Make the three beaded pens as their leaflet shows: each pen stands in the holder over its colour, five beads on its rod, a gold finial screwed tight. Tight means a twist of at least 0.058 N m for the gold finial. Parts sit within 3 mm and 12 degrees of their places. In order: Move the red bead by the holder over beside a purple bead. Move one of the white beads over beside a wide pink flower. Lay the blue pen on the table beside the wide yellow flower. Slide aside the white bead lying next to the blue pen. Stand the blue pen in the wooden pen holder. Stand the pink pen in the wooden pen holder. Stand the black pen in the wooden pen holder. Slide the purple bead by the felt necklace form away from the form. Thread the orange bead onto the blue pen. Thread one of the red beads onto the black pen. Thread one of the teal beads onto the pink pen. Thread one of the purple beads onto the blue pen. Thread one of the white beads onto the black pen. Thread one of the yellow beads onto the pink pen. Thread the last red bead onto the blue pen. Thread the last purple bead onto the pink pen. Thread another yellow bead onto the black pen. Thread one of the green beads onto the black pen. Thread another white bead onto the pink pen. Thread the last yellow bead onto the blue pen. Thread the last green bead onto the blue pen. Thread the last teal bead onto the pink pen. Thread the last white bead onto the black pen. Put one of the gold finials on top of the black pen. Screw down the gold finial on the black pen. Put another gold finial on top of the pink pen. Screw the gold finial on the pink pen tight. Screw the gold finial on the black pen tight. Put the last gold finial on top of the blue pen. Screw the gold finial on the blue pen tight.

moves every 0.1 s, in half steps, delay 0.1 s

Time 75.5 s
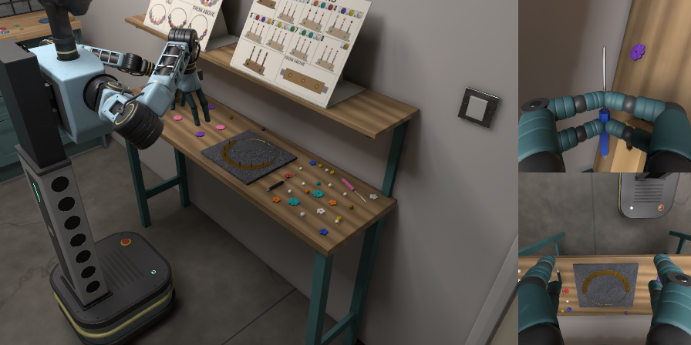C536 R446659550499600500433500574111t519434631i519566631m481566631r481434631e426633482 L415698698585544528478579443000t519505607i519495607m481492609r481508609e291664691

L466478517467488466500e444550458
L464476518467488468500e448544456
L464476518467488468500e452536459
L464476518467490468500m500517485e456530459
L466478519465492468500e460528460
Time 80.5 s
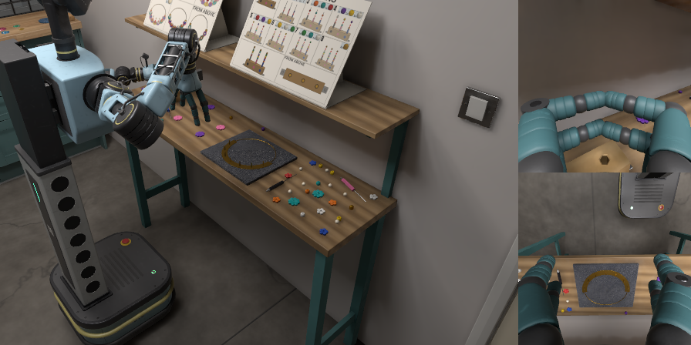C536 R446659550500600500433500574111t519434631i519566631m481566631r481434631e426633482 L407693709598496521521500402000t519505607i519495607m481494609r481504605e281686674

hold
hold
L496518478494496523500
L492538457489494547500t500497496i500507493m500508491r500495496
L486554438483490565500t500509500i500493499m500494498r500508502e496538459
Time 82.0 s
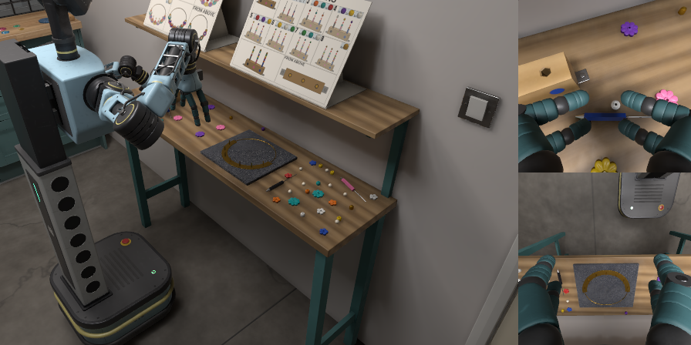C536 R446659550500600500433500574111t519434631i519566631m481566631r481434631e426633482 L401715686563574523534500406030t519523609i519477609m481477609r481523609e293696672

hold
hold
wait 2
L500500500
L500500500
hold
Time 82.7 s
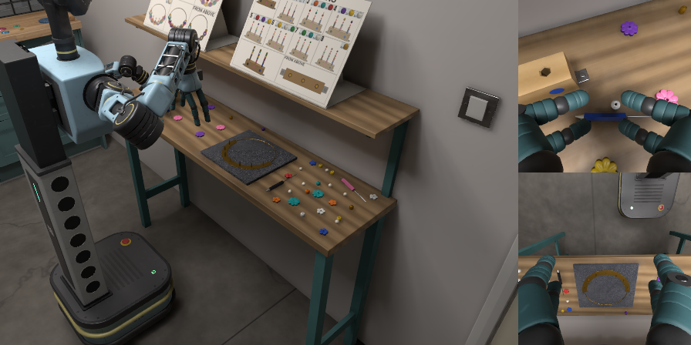C536 R446659550500600500433500574111t519434631i519566631m481566631r481434631e426633482 L402715686563574522534500406030t519523609i519477609m481477609r481523609e294696672

hold
hold
L504512498
L510526501502500500500
L512532501
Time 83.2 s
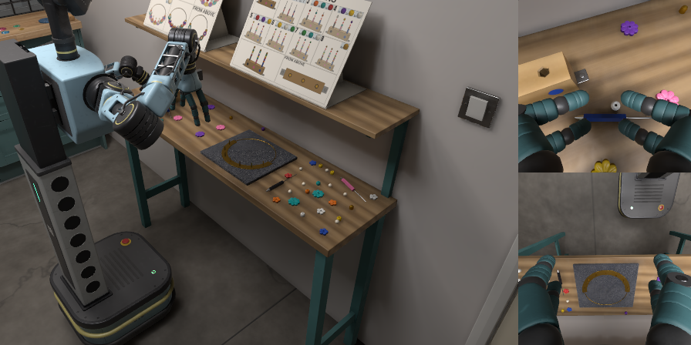C536 R446659550500600500433500574111t519434631i519566631m481566631r481434631e426633482 L403716686563574522534500406030t519523609i519477609m481477609r481523609e294696672

L510530501
L504526498
L500522498
hold
L498506500
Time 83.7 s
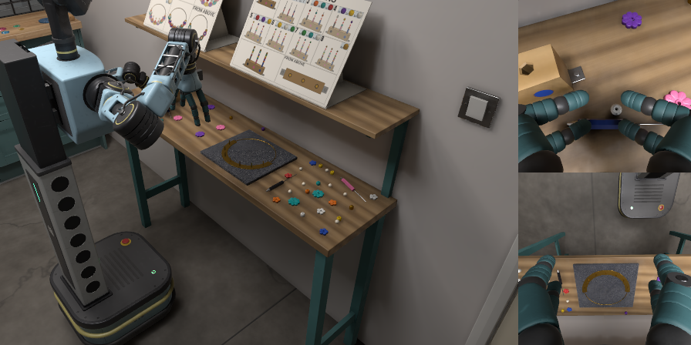C536 R446659550500600500433500574111t519434631i519566631m481566631r481434631e426633482 L404722686563574523534500406030t519523609i519477609m481477609r481523609e295698670

hold
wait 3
L498500502
L498500502498500500500
hold
L498500500
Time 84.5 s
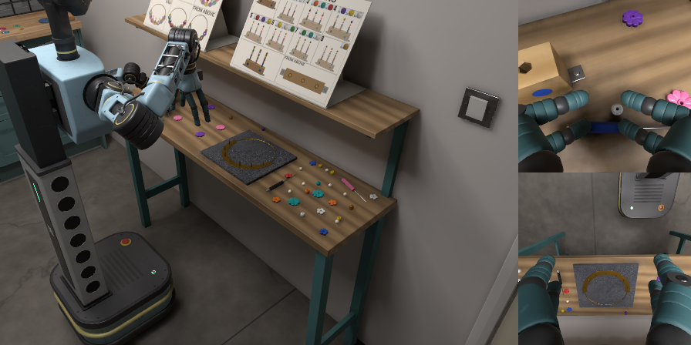C536 R446659550500600500433500574111t519434631i519566631m481566631r481434631e426633482 L404722686563574523534500406030t519523609i519477609m481477609r481523609e295698670

hold
L498502500
hold
L498500500
Lm500499500
L500500496
L501502492
L503500486
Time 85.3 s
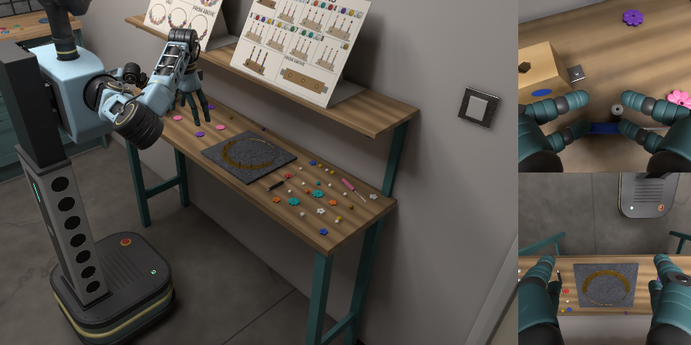C536 R446659550500600500433500574111t519434631i519566631m481566631r481434631e426633482 L404723686563575522534500406030t519523609i519477609m481477609r481523609e295698670

L504500484
L506500483
L504500482
L504500482
L504500482
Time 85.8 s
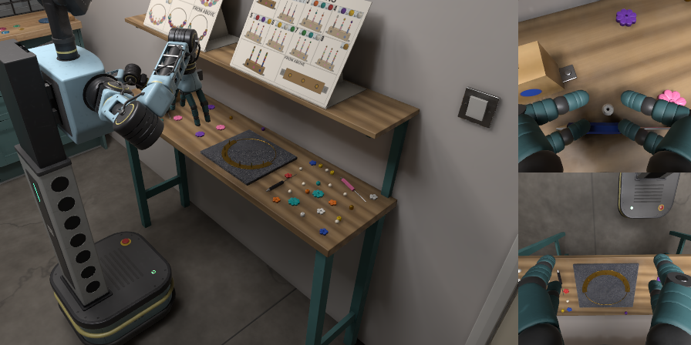C536 R446659550500600500433500574111t519434631i519566631m481566631r481434631e426633482 L405723683563575522534500406030t519523609i519477609m481476609r481523609e296699669

L504500484
Lm500501500
hold
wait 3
Lm500501501
hold
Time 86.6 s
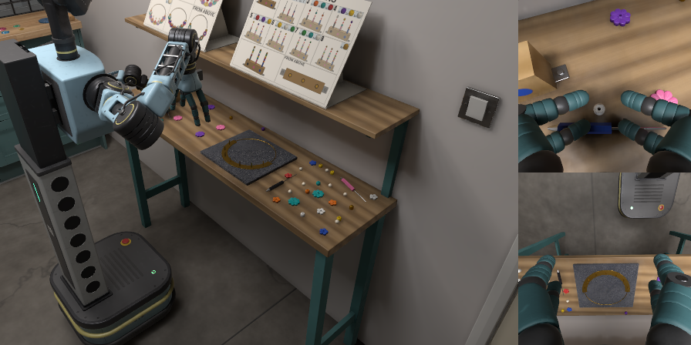C536 R446659550500600500433500574111t519434631i519566631m481566631r481434631e426633482 L406723681563575522534500406030t519523609i519477609m481477609r481523609e297700669

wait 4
L506494505t500499499i500502499m500502499r500498499
L511488509t500497499i500505498m500505498r500495498
L519490514500500500500t500497498i500506497m500505497r500494497
L520496516500500502500t500500501i500499501m500499501r500500501
L517506514m500497501
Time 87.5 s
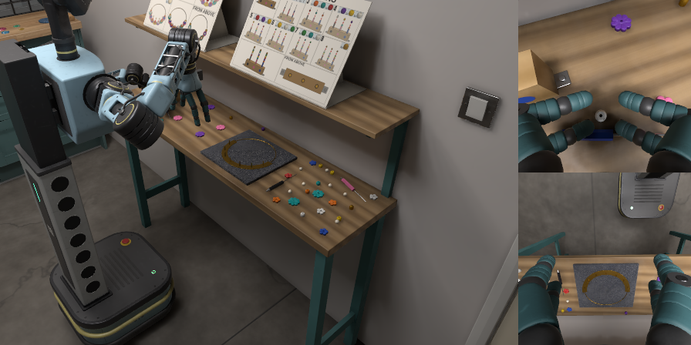C536 R446659550500600500433500574111t519434631i519566631m481566631r481434631e426633482 L409722683562575522534500406024t519521608i519481607m481481607r481519607e300700670

L511512511i500497502r500503502
L505518507
L502518502r500501500
L498514500
hold
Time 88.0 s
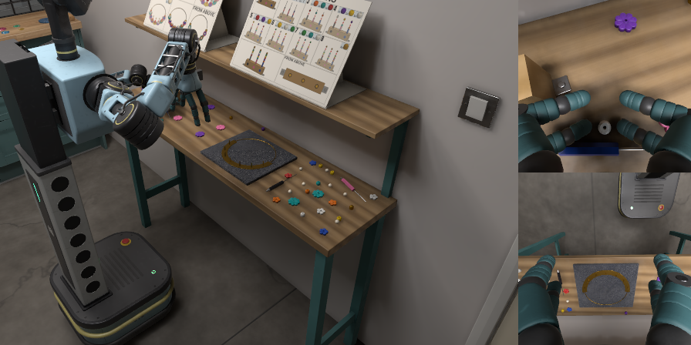C536 R446659550500600500433500574111t519434631i519566631m481566631r481434631e426633482 L410724684562575522534500406028t519522609i519478609m481478609r481522609e302700670

hold
hold
Lt500495500i500505500m500505500r500495500
hold
Lt500495500i500505500
Lt500495500i500505500m500505501r500495501
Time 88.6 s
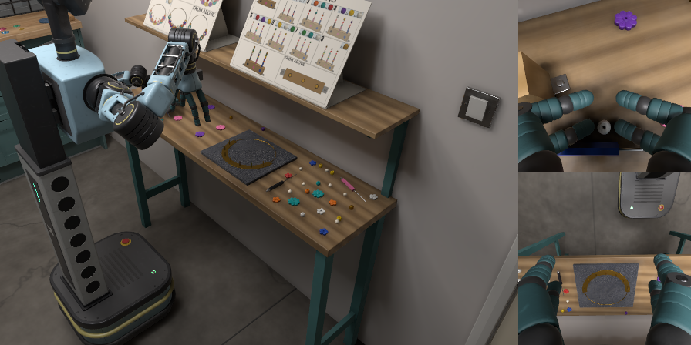C536 R446659550500600500433500574111t519434631i519566631m481566631r481434631e426633482 L410725684562575522534500406019t519517609i519483609m481482609r481518609e302700670

Lt500495500i500505500m500504501r500495501
Lt500495500i500505500m500505500r500495500
Lt500495500i500505500m500505500r500495500
Lt500495500i500505500m500500499r500500499
Lt500495500i500505500m500499500r500501500
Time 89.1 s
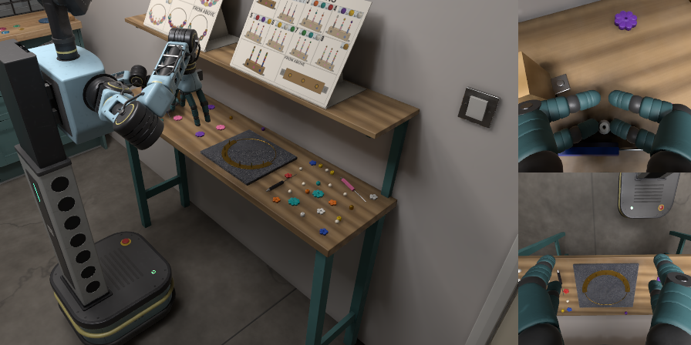C536 R446659550500600500433500574111t519434631i519566631m481566631r481434631e426633482 L410725684562575522534500406004t519510609i519490609m481486610r481513610e302700670

Lt500495500i500505500
Lt500498500i500503500m500501500r500499500
Lt500500498i500502498m500503498r500497498
Lt500499497i500503496m500506497r500494497
Lt500497497i500505495m500507496r500493496
hold
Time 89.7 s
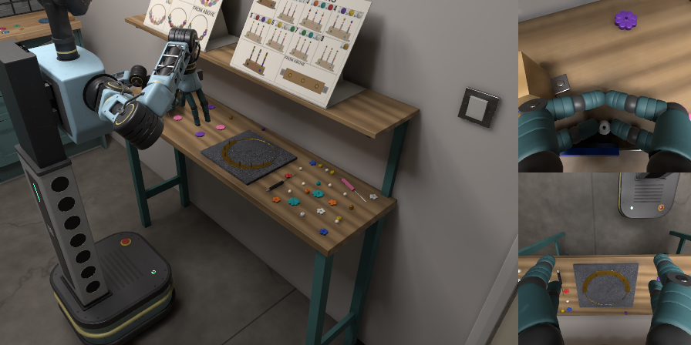C536 R446659550500600500433500574111t519434631i519566631m481566631r481434631e426633482 L410725684562575522534500406000t519507608i519494608m481487608r481513608e302700670

hold
hold
hold
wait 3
L504492498
L510486497500498500500
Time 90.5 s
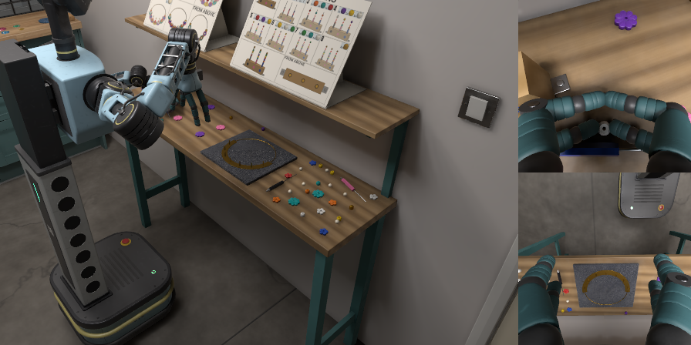C536 R446659550500600500433500574111t519434631i519566631m481566631r481434631e426633482 L410725684562575522534500406000t519506608i519494607m481487608r481513608e302700670

L523484494
L533488491
L539494490
L539500488
L529506491
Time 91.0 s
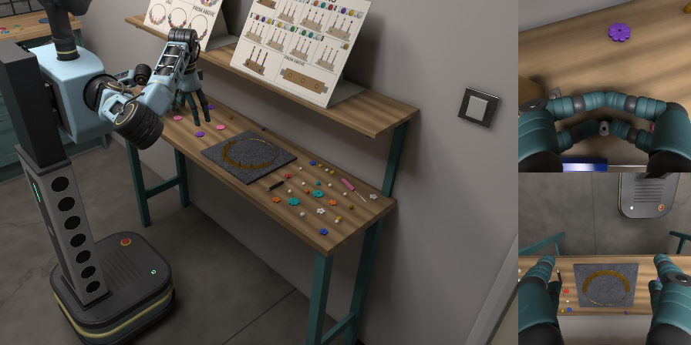C536 R446659550500600500433500574111t519434631i519566631m481566631r481434631e426633482 L416723683562575523535500406000t519506608i519494607m481487608r481512608e308701670

L519512494
hold
hold
hold
L498500500
hold
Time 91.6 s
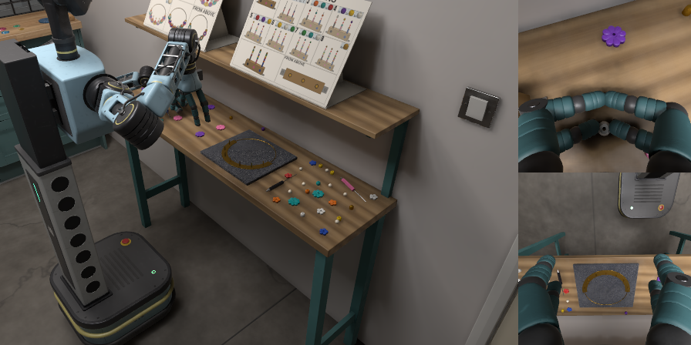C536 R446659550500600500433500574111t519434631i519566631m481566631r481434631e426633482 L420725682562575523535500406000t519506608i519494607m481487608r481512608e312702669

L498500500
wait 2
L498500500500502500500t500500499i500502498m500504497r500496497
Lt500507501i500494500m500499499r500502499
L496498500t500514501i500486501m500492500r500508500
Li500484502m500490501r500510501
Lt500511501m500491501r500509501
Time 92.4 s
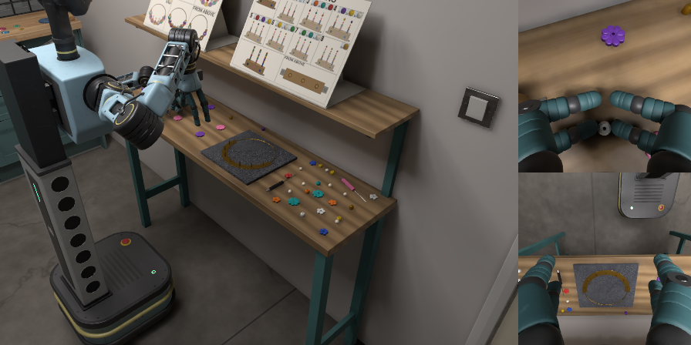C536 R446659550500600500433500574111t519434631i519566631m481566631r481434631e426633482 L420725682562575522534500406013t519515609i519486608m481483608r481517608e311702669

L498496500m500495501r500505501
L498486500r500502500
L498472500502502502500t500504501i500495501m500497501r500504501
L494464497508510505500t500505503i500494503m500495503r500505503e507492511
L488466495515520510500i500495503
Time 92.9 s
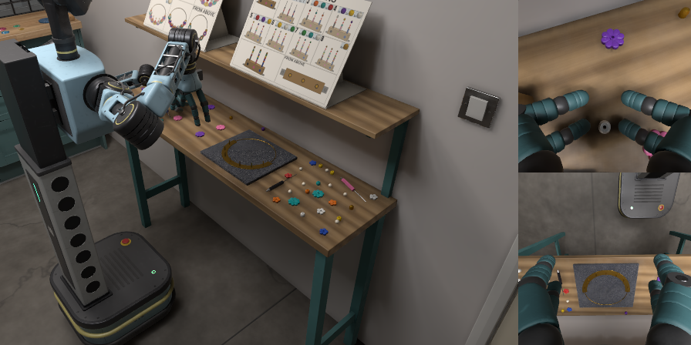C536 R446659550500600500433500574111t519434631i519566631m481566631r481434631e426633482 L419722682561576522533501406033t519525610i519476610m481476610r481524609e312702670

L481472492524536517500
L473478489534550524500
L467486487539562530500
L465488486541568534500
L463490488541572536500e496460540
